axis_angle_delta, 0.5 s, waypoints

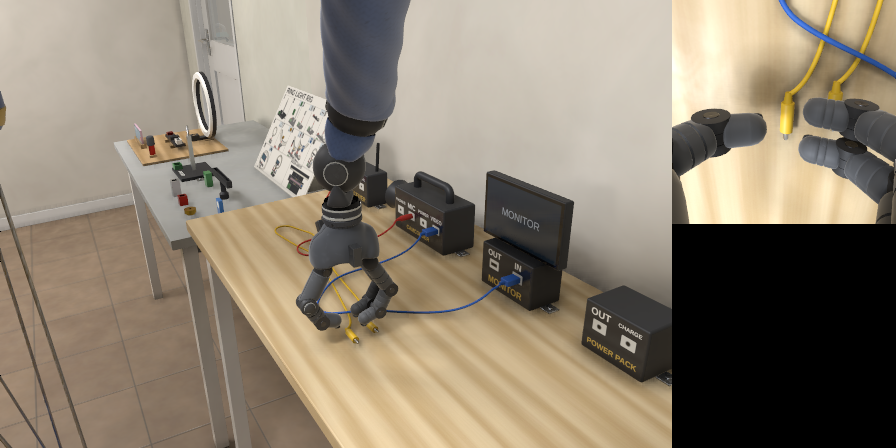R 358 -612 31, 0 -1 -100, 79 -61 0, 24, tips 0 -24 159, 15 23 160, -15 22 160. Base. Camera -352 -1015 558, 79 46 -40, 48 -87 -5

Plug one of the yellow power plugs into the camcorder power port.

position: -0.2 1.1 -2.0; rotation: 0.85 0.16 0.51 0.1; gripper: 2.4; thumb: 0.0 0.0 0.0; index: 0.0 0.0 0.0; middle: 0.0 0.0 0.0
